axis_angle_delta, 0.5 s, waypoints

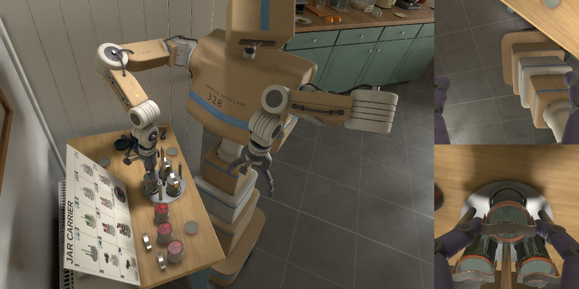R 356 -167 88, -1 1 -100, -50 -86 0, 53, tips 0 -33 145, 0 36 146. L 295 197 273, 0 0 -100, -1 -100 0, 126, tips 0 75 146, 0 -74 147. Base. Camera 840 339 955, -64 -32 -70, -53 84 10

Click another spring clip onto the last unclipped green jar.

right position: 0.0 0.0 0.1; rotation: -0.09 0.20 -0.98 0.5; gripper: 6.1; thumb: 0.0 -0.4 0.0; index: 0.0 0.4 0.0
left position: 0.0 0.0 0.0
base: 0.0 0.0 0.0
